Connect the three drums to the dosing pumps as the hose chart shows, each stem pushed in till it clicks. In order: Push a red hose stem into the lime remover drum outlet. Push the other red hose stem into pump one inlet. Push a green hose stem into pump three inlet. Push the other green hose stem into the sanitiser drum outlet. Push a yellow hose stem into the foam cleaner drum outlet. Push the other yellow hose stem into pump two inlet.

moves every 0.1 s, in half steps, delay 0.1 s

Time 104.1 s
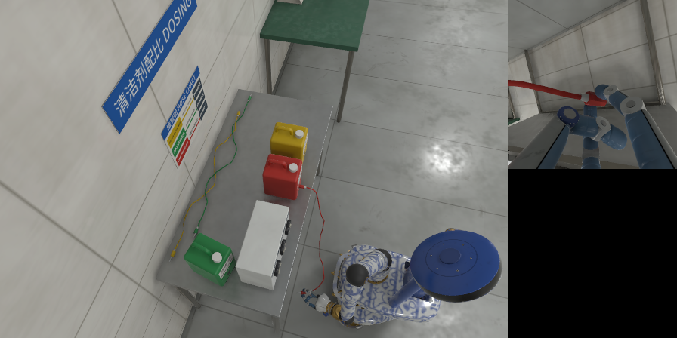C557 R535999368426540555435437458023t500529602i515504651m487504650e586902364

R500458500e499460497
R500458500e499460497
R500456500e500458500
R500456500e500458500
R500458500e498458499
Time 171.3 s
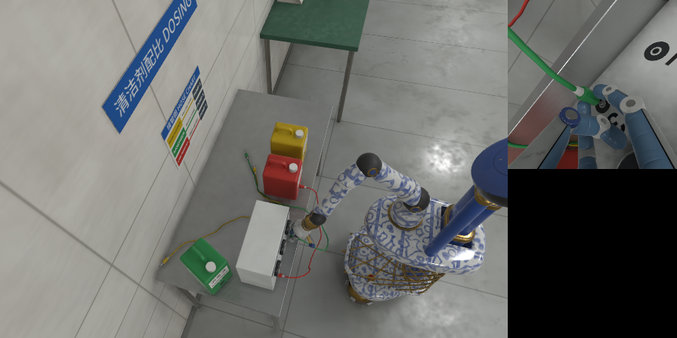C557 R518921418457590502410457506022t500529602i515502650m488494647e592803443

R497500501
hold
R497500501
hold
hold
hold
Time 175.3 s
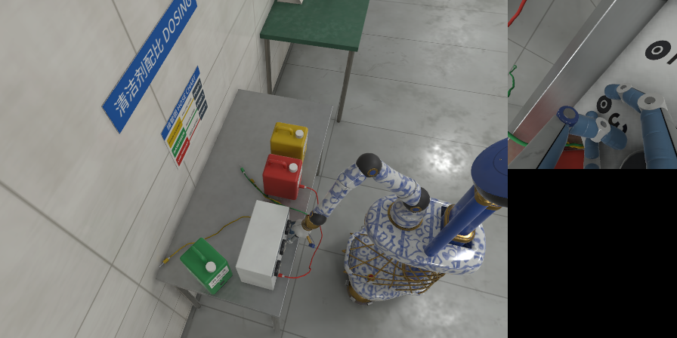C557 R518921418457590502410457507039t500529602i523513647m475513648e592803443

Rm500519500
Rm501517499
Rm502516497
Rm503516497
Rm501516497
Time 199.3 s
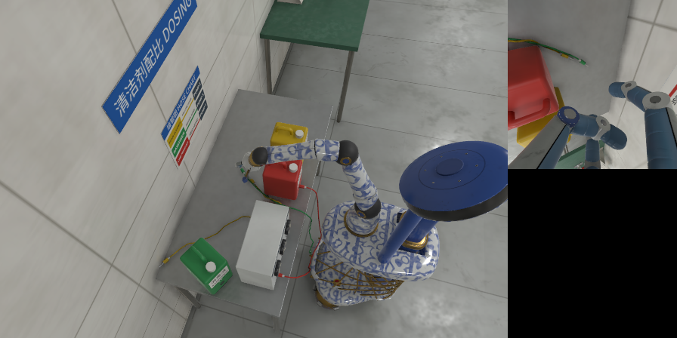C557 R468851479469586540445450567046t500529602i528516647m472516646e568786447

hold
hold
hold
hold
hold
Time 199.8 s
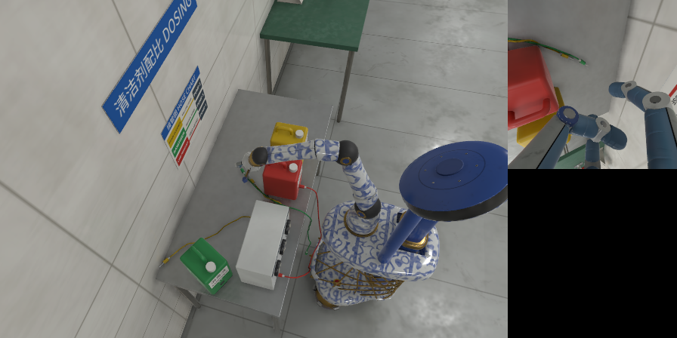C557 R468851479469586540445450567046t500529602i528516647m472516646e568786447

hold
hold
hold
hold
hold
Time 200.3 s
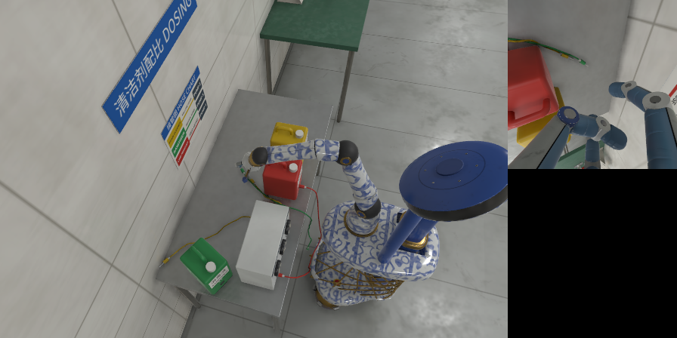C557 R468851479469586540445450567046t500529602i528516647m472516646e568786447

hold
hold
hold
hold
hold
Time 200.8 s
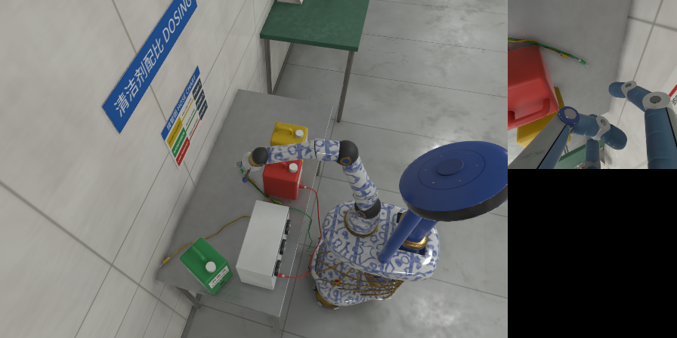C557 R468851479469586540445450567046t500529602i528516647m472516646e568786447

hold
hold
R496524512500502500500
R491550527500506500500
R483580543499510502500
R481598555499512502500
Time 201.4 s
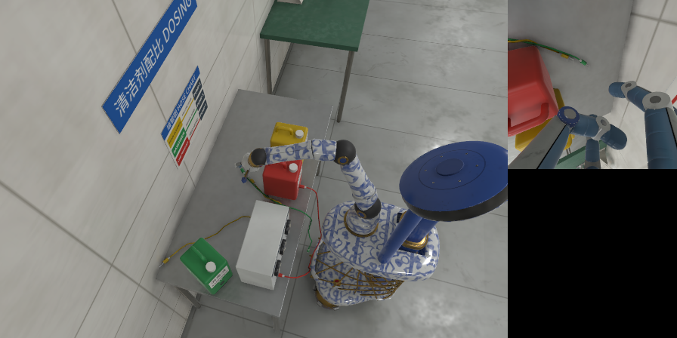C557 R467858483470587540447450569046t500529602i528516647m472516646e566788449

R479608563499512502500
R479614568499512502500
R481614569500512500500
R481614569502510501500
R479616568501510503500
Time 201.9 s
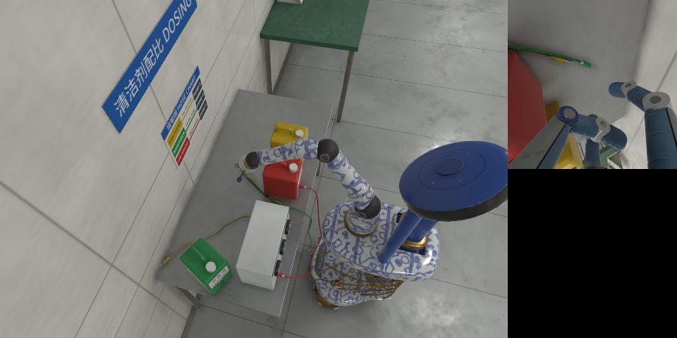C557 R462887500475587543455451575046t500529602i528516647m472516646e553799459

R480616562501510503500e445572528
R479612550502508501500e446574522
R475604536502506501500e449576517
R475582523501504503500
R481556511501502503500
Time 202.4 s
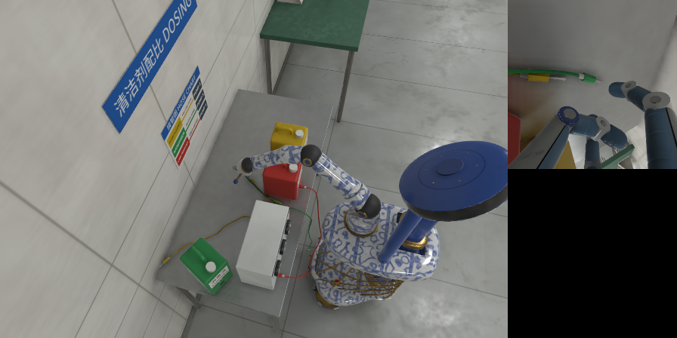C557 R456916513479587544461451578046t500529602i528516647m472516646e539819467

R489528504
hold
hold
hold
R503508508
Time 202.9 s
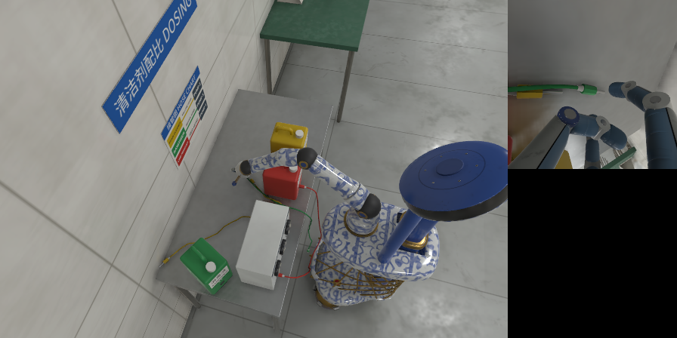C557 R454921514478587545462450578046t500529602i528516647m472516646e535825468

R505516516
R506526523
R506532523
R503534520
R502536514
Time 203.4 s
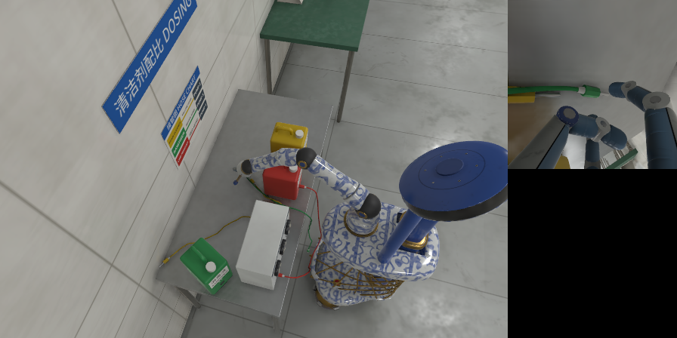C557 R455927518478587545462450578046t500529602i528516647m472516646e535829470

R500530509
R500524504
hold
hold
hold
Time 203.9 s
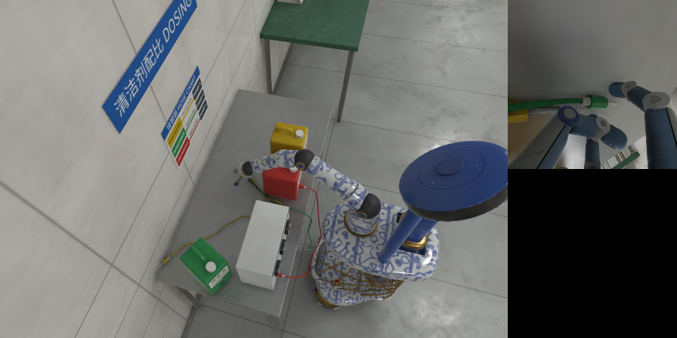C557 R455933520478587545462450578046t500529602i528516647m472516646e533834471

hold
Ri492495499m509494500
Ri491495502m509495502
Ri491495502m509495502
Ri491495501m509495501
Ri488493499m510494500
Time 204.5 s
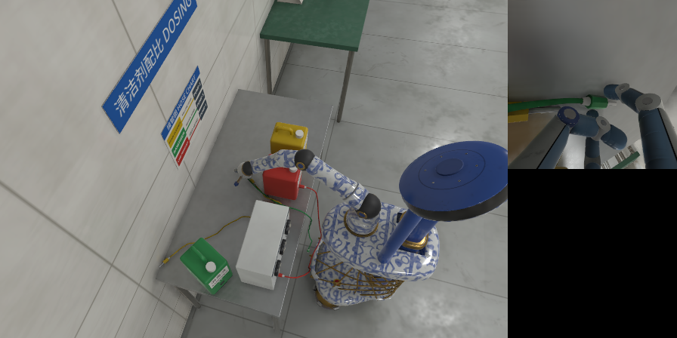C557 R455933520478587545462450578035t500529602i521512649m480512648e533833471

Ri488493498m511493498
Ri489494497m511493497
Ri485493495m514493496
Ri484493494m515494495
R501504498i484494494
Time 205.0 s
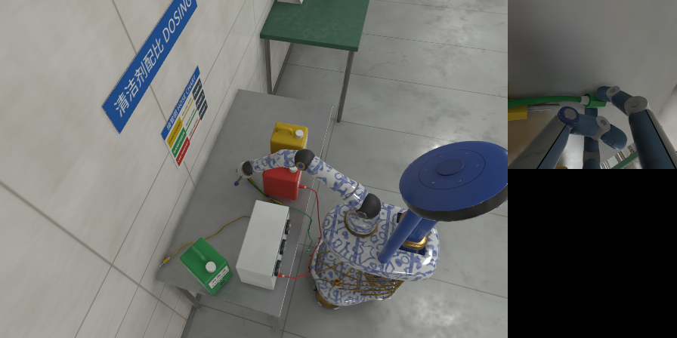C557 R455933520478586545462450578024t500529602i514506649m485506649e533833471

hold
Rm515496494
hold
hold
hold
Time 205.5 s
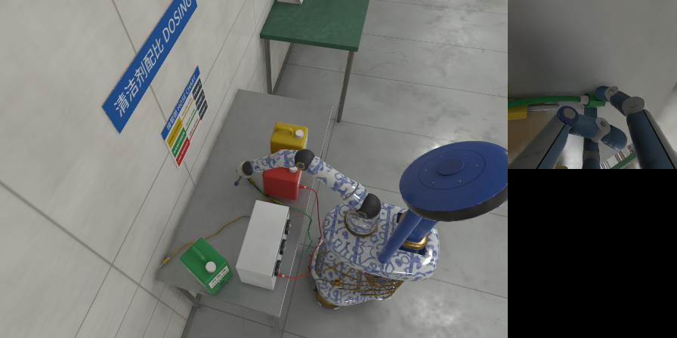C557 R455932520478586545462450577024t500529602i514505650m485506650e533833471

hold
hold
hold
R499494497500498500500
R500480496502496501500
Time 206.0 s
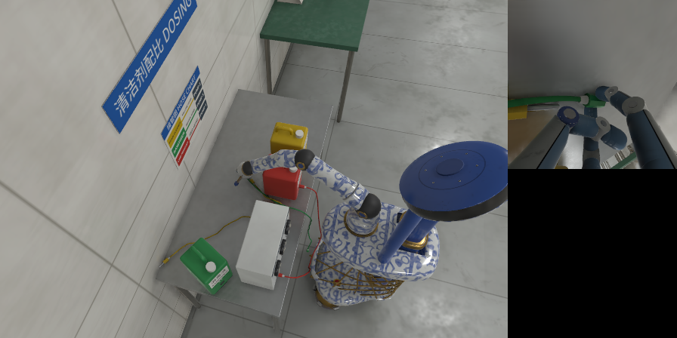C557 R455932520478586545462450577024t500529602i514505650m485506650e533833471

R497462492504492502500
R496448491505490503500
R493440487505488503500
R488430483507488504500e514452478
R482418478511486505500
